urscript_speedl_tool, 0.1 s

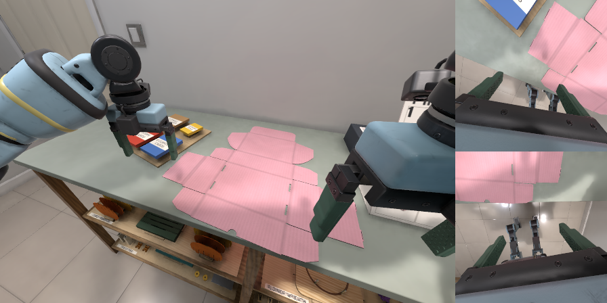R 162 177 87, 0 100 0, 99 0 -12, 110. L -193 250 328, 0 100 0, 99 0 -12, 110. Base. Camera 380, 0 60 80, 100 0 0

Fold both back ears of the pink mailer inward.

speedl(in_tool([0.000, 0.000, 0.000, 0.00, 0.00, 0.00]), a=5) # right
rq_move(0) # right
speedl(in_tool([0.000, 0.000, 0.000, 0.00, 0.00, 0.00]), a=5) # left
rq_move(0) # left
set_base([0.074, 0.149, -0.23])
